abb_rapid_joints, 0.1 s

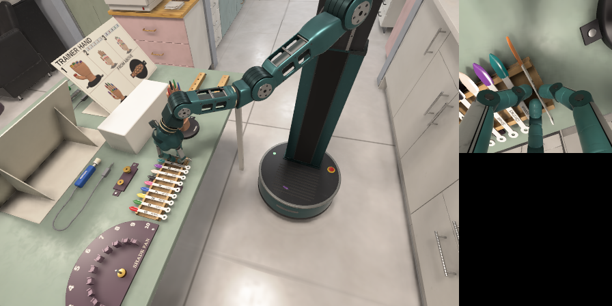R joints 41 56 46 -7 -63 -170, 554 -425 887, 0 0 -100, -65 76 0, 12, tips 0 -15 152, 12 7 152, -12 7 152. Torso joints 621. Base. Camera 922 9 1556, -54 -30 -79, -41 91 -7
MoveAbsJ [40.8,56.3,46.3,-6.7,-63.1,-170.2], vmax, fine, tool0;
g_MoveTo 12.1;
Set_thumb [0.0,-14.5,152.3];
Set_index [12.3,7.1,152.3];
Set_middle [-12.4,7.2,152.3];
Set_torso [620.7];
Set_base [0.0,0.0,0.0];

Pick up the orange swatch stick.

Set_thumb [0.0,-14.1,152.0];
Set_index [11.5,6.9,151.9];
Set_middle [-12.7,6.9,152.3];
